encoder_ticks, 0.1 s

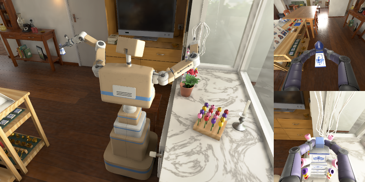R joints 130 52 -112 65 -42 1 -163, 679 -488 395, 90 -1 -44, 0 -100 0, 17, tips 0 -16 146, 0 18 146. L joints 116 12 67 74 48 10 -12, 319 825 432, -2 90 -43, 100 3 0, 16, tips 0 17 145, 0 -15 146. Torso joints 335. Base. Camera -1221 -440 1110, 79 24 -56, 27 -96 -2
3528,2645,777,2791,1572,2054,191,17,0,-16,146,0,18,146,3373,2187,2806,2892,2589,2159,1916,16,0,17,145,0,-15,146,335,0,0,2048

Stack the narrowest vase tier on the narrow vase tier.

3520,2651,779,2797,1578,2053,196,2,0,6,136,0,-15,128,3373,2187,2806,2893,2589,2159,1915,1,0,-5,135,0,15,130,335,0,0,2048
